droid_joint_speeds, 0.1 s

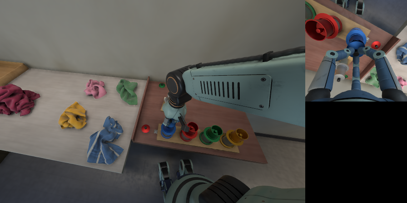R joints -21 -14 130 -5 54 -47, 261 95 979, 0 -1 -100, 34 94 -1, 11, tips 0 -13 146, 12 6 146, -12 7 146. Torso joints 185. Base. Camera 51 203 1426, 60 -6 -80, -10 -100 0

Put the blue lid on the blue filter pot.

[0.00, 0.05, 0.04, -0.01, -0.10, 0.02, 1.00, 0.000, 0.000, 0.000, 0.000, 0.000, 0.000, 0.000, 0.000, 0.000, 0.000, 0.000, 0.000, 0.00]
